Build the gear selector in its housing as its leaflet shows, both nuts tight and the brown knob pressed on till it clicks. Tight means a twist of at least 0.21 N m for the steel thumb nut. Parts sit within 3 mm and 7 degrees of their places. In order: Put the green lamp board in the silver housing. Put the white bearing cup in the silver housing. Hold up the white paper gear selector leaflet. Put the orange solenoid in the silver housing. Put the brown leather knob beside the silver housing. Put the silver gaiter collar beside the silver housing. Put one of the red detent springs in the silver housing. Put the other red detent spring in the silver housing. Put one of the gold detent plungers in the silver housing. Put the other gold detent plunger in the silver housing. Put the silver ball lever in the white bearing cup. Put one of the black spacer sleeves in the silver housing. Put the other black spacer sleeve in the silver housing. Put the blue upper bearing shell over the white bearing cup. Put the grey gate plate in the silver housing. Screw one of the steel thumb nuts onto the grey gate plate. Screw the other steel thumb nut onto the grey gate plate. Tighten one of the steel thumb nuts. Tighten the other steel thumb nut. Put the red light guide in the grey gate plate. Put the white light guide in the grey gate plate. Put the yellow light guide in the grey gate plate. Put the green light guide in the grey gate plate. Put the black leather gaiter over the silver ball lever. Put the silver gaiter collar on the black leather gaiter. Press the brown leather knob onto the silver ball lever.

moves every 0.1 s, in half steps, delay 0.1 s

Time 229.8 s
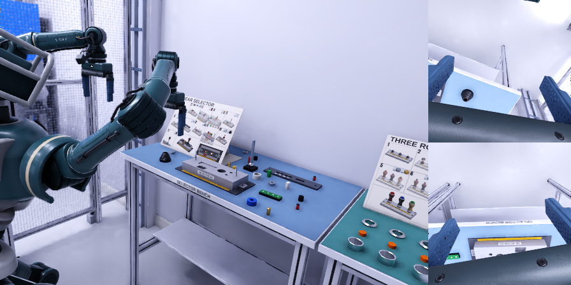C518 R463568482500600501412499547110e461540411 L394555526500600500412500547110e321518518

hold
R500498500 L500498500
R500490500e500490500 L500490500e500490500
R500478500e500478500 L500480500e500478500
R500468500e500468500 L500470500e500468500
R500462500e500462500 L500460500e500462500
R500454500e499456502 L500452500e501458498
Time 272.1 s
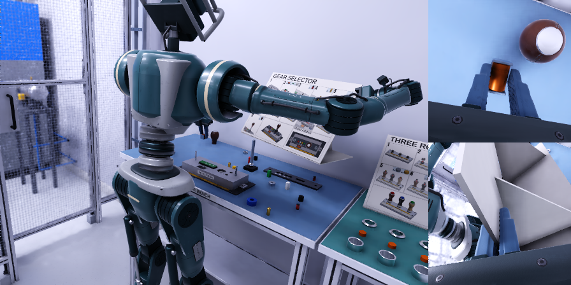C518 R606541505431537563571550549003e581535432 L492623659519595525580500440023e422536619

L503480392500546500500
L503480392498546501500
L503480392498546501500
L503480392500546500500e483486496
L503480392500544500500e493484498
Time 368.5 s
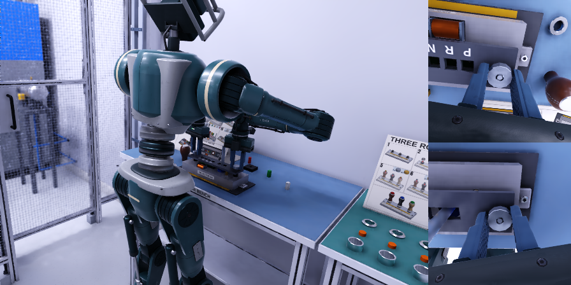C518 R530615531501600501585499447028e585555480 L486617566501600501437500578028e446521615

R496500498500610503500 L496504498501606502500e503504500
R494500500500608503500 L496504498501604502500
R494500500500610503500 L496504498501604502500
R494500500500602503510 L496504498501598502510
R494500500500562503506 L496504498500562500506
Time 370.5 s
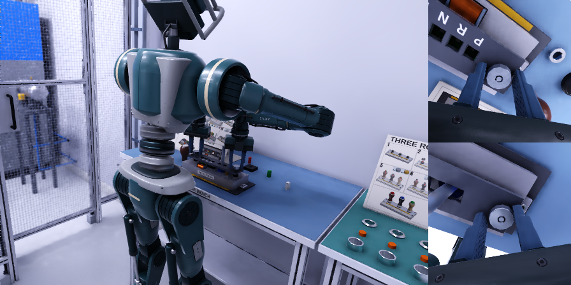C518 R530615531500600500600500506034e586550482 L486617566500600501402499521034e441531617

R500498500502394499500 L500500500500394500500
R500500500500396500500 L500498500500396500500
R500500500500394500500 L500500500500394500500
R500500500500394500500e503474510 L500500500500394500500e492522499
R500500500501394502500 L500500500500394500500
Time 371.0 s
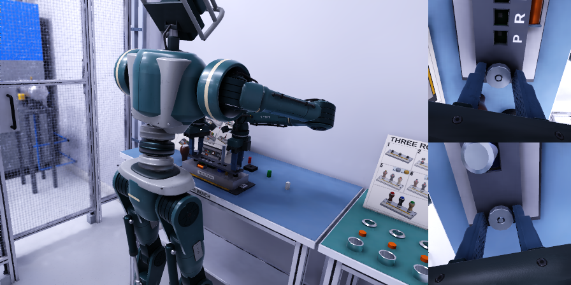C518 R530615531500600500548499588034e586545484 L486617566500600500430500429034e437538618

R500500500501396502500 L500500500500396500500
R499500498500396500500 L500500500500396500500
R499500498500394500500 L500500500500394500500e490522498
R500500500500394500500 L500500500500394500500
R501500502500394500500e499474514 L502500499499394498500
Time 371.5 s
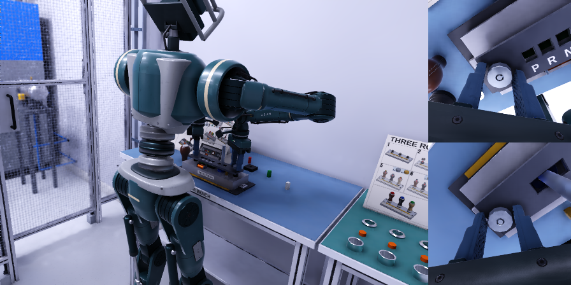C518 R530615531500600500451500587034e587539486 L486617566500600500523500403034e433545617

R502500499500394500500 L500502500500394500500
R500500500500396500500 L500502500498396501500
R500500500500394500500 L501500502500396500500e490522495
R500500500500402500500 L501500502500402500500
R502500499500440500500 L502500499500438500500
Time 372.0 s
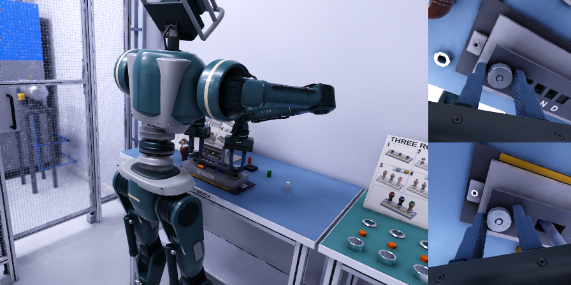C518 R530615531500600500400500505034e586533490 L486617566500600500595500467034e430551616

R500500500500478500500 L499500498500478500500
hold
R500500500500502500488 L500500500500502500488
hold
L500500500500500500500
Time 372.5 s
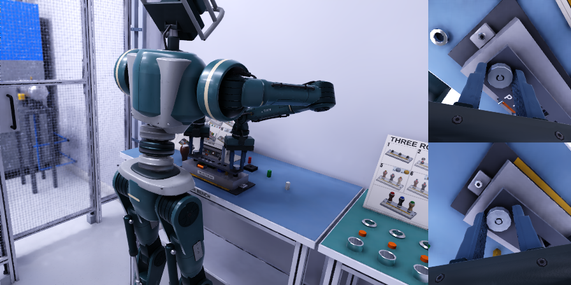C518 R530615531501600500402501478030e586532490 L486617566501600500600499494030e429553615

hold
R497500500500506500500 L500500500500508500500
R497500500500544500490 L500500500500546500490
R497500500500586500500e504514492 L500500500500584500500e511476507
R497500500500604500500 L500500500500602500500
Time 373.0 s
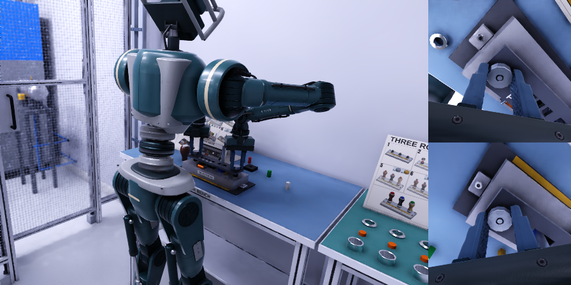C518 R530615531501600500400501492029e586533490 L486617566500600500598500480029e430553615

R497500500500606500500 L500500500500606500500
R497500500500608500500 L500500500502606499500e512472505
R497500500500608500500 L500500500502606499500
R500500500498608501500e501514492 L500500500500606500500
R500500500498608501500 L500500500500606500500
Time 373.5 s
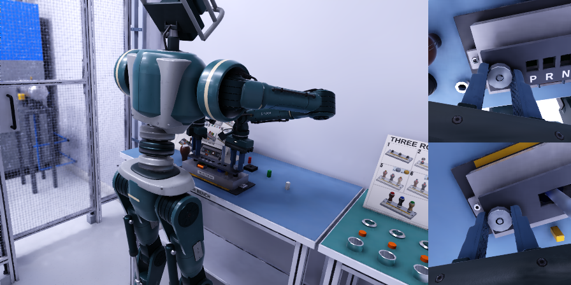C518 R530615531500600500439500579029e587539487 L486617566500600500537500407029e433545617

R499498498500608500500 L500500500502606499500e513474502
R499498498500606500500 L499500498502606499500
R499498498497604500500 L499500498502606499500
R499498498497606500500 L499500498501606502500e517472501
R499498498500606500500 L499500498501606502500
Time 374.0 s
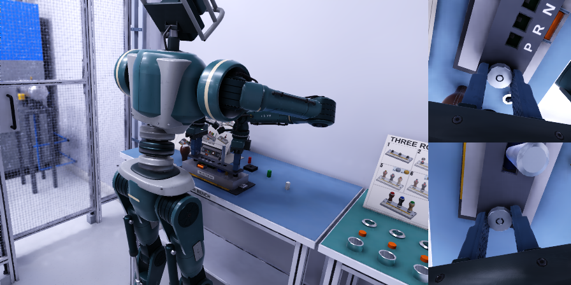C518 R530615531500600500534500594029e587544484 L486617566500600500441500419029e436539618

R499498498500606500500 L499500498500606500500
R497498497498606501500e498516491 L499500498500604500500
R497498497498606501500 L497500497500606500500
R497498497498604501500 L497500497500606500500e514474498
R497498497498606501500 L497500497500606500500
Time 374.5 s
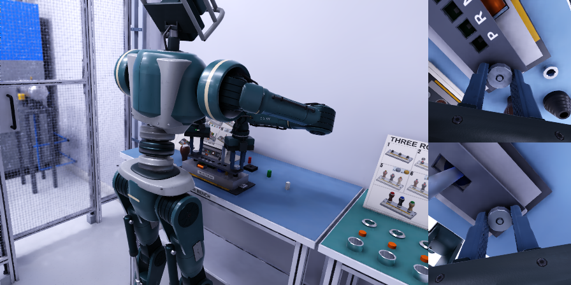C518 R530615531500600501598500521029e586550482 L486617567500600501400500506029e440532617

R497498497498606501500 L497500497500606500500e515472496
R496498498498604501500e496524493 L497500497500606500500
R495498497498606501500 L497500497500606500500
R495498497498606501500 L496500498500606500500
R493498498498606501500e495520494 L496500498500606500500
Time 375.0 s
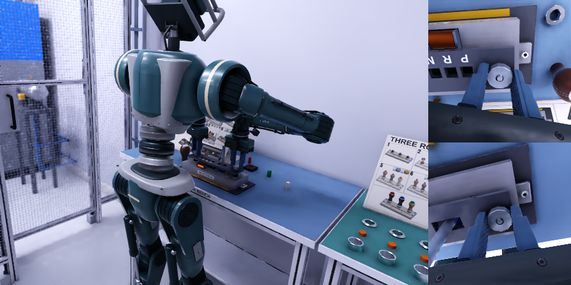C518 R530615531501600501570500429029e584556479 L486617566501600501452500588029e444525616

R494498500498606501500 L496500498500606500500
R494498500500604503500 L496500498501606502500e521470490
R494498500500598503500 L496500498501598502500
R493498501498562501500 L496500498500560500500
L496500498500522500500
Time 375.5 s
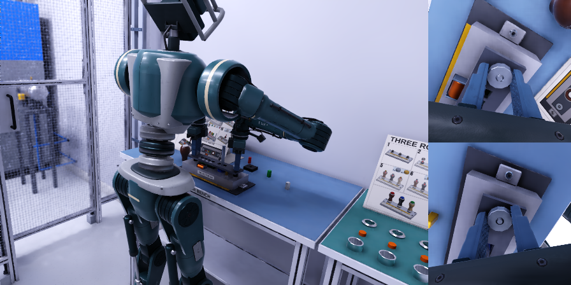C518 R530615531501600500479500402029e582562477 L486617566501600500547499588029e448518614

R493496501501502502500
hold
hold
R499500498500500500500
hold
hold
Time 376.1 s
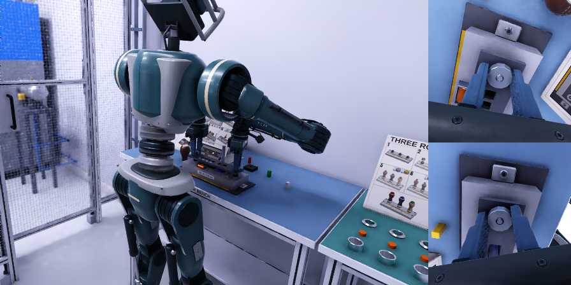C518 R530615531501600500469500405029e582563477 L486617566501600500555499583029e448517614

hold
R497500500500498500510 L496500498501498502510
R497500500500500500506 L496500498501498502506
R500500500500500500500
hold
R501500502500496500500 L501500502500496500500
